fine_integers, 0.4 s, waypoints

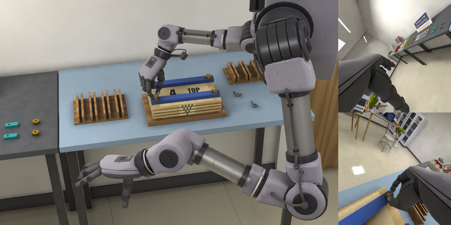R 471 -371 118, -2 -1 -100, 63 78 -1, 8, tips 13 30 124, 22 63 126, 5 44 75, -11 40 66, -27 38 60. L 432 342 310, 40 22 -89, -91 21 -36, 96, tips 15 12 123, 26 -105 124, 5 -106 125, -16 -106 122, -40 -102 103. Base. Camera 62 1276 1264, 17 -79 -59, -98 -19 -3
47094,-37132,11808,-10467,-29483,165,801,1283,3007,12402,2183,6255,12556,500,4361,7453,-1132,4028,6618,-2705,3763,5961,43199,34221,30970,-17176,20394,-1259,9600,1503,1199,12308,2592,-10544,12443,500,-10620,12530,-1612,-10634,12168,-3972,-10203,10318,0,0,0

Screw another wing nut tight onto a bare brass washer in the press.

47012,-37338,11812,-21286,-23057,37,0,1588,3886,12234,2084,5363,12350,500,4361,7203,-1132,4027,6318,-2705,3764,5662,43222,34205,30977,-17173,20380,-1257,9600,1500,1199,12308,2592,-10544,12443,500,-10620,12530,-1612,-10634,12168,-3972,-10203,10318,1,-1,-1
